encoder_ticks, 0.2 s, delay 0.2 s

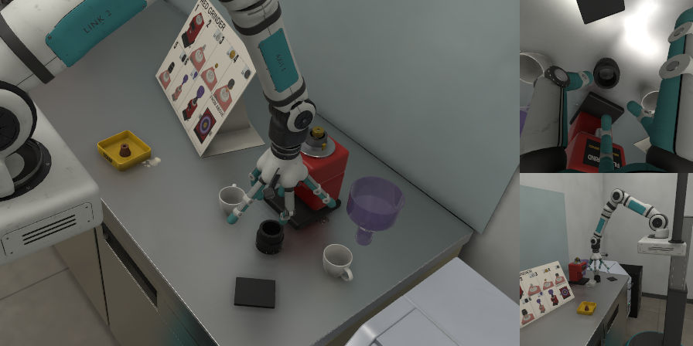R joints 5 52 102 1 26 -76, 575 -42 127, 0 1 -100, 34 94 0, 70, tips 0 -43 147, 112 -37 130, 25 35 147, -25 35 147, -113 -37 129. Torso joints 882. Base. Camera -45 -662 975, 50 56 -66, 79 -60 9
2103,2640,3207,2057,2346,1185,70,0,-43,147,112,-37,130,25,35,147,-25,35,147,-113,-37,129,882,0,0,2048

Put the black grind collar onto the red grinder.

2104,2703,3182,2053,2307,1053,70,0,-44,147,113,-37,130,25,34,147,-25,35,147,-113,-36,129,882,0,0,2048
